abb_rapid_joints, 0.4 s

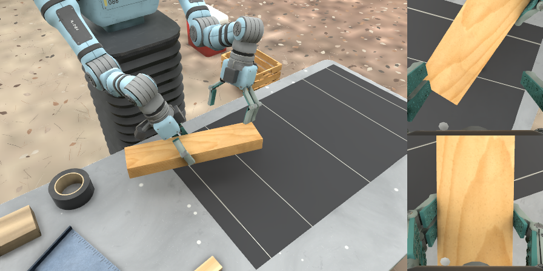R joints 43 -9 70 13 -99 -64, 531 -66 129, 18 36 -92, 95 -31 7, 89. L joints 53 -9 66 13 -110 -62, 538 78 195, 12 -31 -94, -96 -29 -3, 120. Torso joints 361. Camera 1080 -362 772, -61 39 -69, 56 83 -2
T_ROB_R: MoveAbsJ [42.6,-9.0,69.6,13.3,-99.1,-63.8], vmax, fine, tool0;
T_ROB_R: g_MoveTo 88.7;
T_ROB_L: MoveAbsJ [53.3,-8.7,66.4,12.9,-110.2,-61.5], vmax, fine, tool0;
T_ROB_L: g_MoveTo 120.0;
Set_torso [361.1];

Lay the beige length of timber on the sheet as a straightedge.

T_ROB_R: MoveAbsJ [49.9,-11.8,57.6,14.1,-98.1,-75.9], vmax, fine, tool0;
T_ROB_R: g_MoveTo 78.9;
T_ROB_L: MoveAbsJ [53.8,-10.0,64.3,16.4,-109.2,-73.5], vmax, fine, tool0;
